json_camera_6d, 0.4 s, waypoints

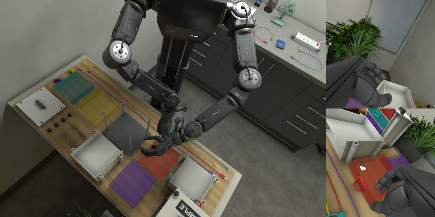R 15 124 985, -6 47 88, -22 85 -47, 22, tips 12 22 105, 20 56 105, 5 57 105, -9 34 55, -18 33 50. L -74 140 783, -91 -10 41, 32 -79 52, 28, tips 13 -19 104, 20 -59 105, 5 -60 105, -9 -34 55, -18 -33 50. Base. Camera 1010, 14 -50 -85
{"right": {"position": [0.015, 0.124, 0.985], "rotation": [0.974, 0.219, -0.056, -0.219, 0.853, -0.474], "gripper": 0.022, "thumb": [0.012, 0.022, 0.105], "index": [0.020, 0.056, 0.105], "middle": [0.005, 0.057, 0.105], "ring": [-0.009, 0.034, 0.055], "little": [-0.018, 0.033, 0.050]}, "left": {"position": [-0.074, 0.140, 0.783], "rotation": [-0.273, -0.600, -0.752, 0.321, -0.794, 0.516], "gripper": 0.028, "thumb": [0.013, -0.019, 0.104], "index": [0.020, -0.059, 0.105], "middle": [0.005, -0.060, 0.105], "ring": [-0.009, -0.034, 0.055], "little": [-0.018, -0.033, 0.050]}, "base": [0.000, 0.000, 0.000]}

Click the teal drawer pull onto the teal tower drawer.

{"right": {"position": [0.036, 0.099, 0.988], "rotation": [0.899, -0.343, 0.270, 0.412, 0.872, -0.265], "gripper": 0.022, "thumb": [0.012, 0.022, 0.104], "index": [0.019, 0.056, 0.105], "middle": [0.005, 0.056, 0.105], "ring": [-0.009, 0.034, 0.055], "little": [-0.018, 0.033, 0.050]}, "left": {"position": [-0.075, 0.140, 0.783], "rotation": [-0.273, -0.600, -0.752, 0.321, -0.794, 0.517], "gripper": 0.028, "thumb": [0.013, -0.019, 0.104], "index": [0.020, -0.060, 0.105], "middle": [0.005, -0.061, 0.105], "ring": [-0.009, -0.034, 0.055], "little": [-0.018, -0.033, 0.049]}, "base": [0.000, 0.000, 0.000]}
